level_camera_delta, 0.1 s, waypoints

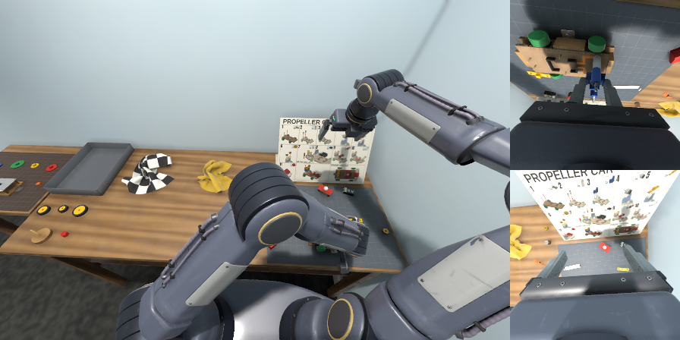R 282 397 504, 2 91 40, 100 0 -5, 110. L 239 644 286, 2 88 48, -100 0 4, 33. Base. Camera 729, 0 75 67, 100 0 0

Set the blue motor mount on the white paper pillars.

R500500500501501501460 L500500500499501500510 B500500500
